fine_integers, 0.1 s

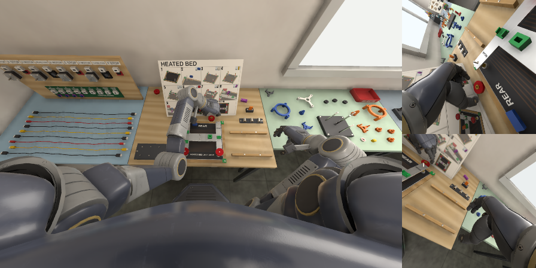R 321 -341 153, 0 0 -100, 100 0 0, 67, tips 15 5 124, 24 87 125, 6 88 125, -10 40 66, -21 40 59. L 545 -61 45, 30 -2 -96, 6 100 0, 33, tips 15 -14 124, 16 -80 125, 6 -43 74, -10 -40 67, -21 -39 60. Base. Head 0 63. Camera 96 -1 684, 45 0 -89, 0 -100 0
32129,-34097,15285,-22200,-22216,-11,6740,1470,529,12434,2377,8741,12520,629,8796,12524,-988,4012,6567,-2108,3959,5937,54543,-6145,4534,916,28397,-115,3279,1528,-1386,12423,1558,-7999,12509,587,-4332,7446,-984,-4009,6656,-2142,-3914,5999,0,0,0,-9,10980

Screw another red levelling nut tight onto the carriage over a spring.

32134,-34088,15287,-22204,-22220,1,6712,1480,554,12437,2382,8758,12520,622,8751,12528,-996,4010,6570,-2079,3962,5948,54541,-6118,4062,919,28387,-113,3365,1526,-1307,12425,1560,-8058,12509,589,-4334,7463,-988,-4012,6670,-2122,-3917,6014,1,2,0,0,10965
